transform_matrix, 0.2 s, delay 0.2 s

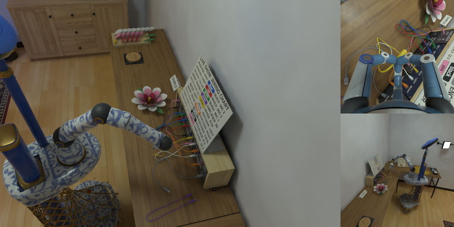R 525 -203 219, 24 56 -80, 95 2 30, 1, tips 0 -9 133, 6 3 129, -7 7 133. Base. Camera 66 -951 1430, 38 56 -74, 86 -51 5
matrix: -0.186 0.954 0.235 0.525 0.830 0.025 0.557 -0.203 0.525 0.299 -0.796 0.219; gripper: 0.001; thumb: 0.000 -0.009 0.133; index: 0.006 0.003 0.129; middle: -0.007 0.007 0.133
base: 0.000 0.000 0.000

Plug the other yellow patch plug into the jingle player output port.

matrix: 0.068 0.917 0.393 0.534 0.846 -0.262 0.465 -0.229 0.530 0.301 -0.793 0.218; gripper: 0.000; thumb: 0.000 -0.001 0.128; index: 0.001 0.001 0.126; middle: 0.002 -0.001 0.125
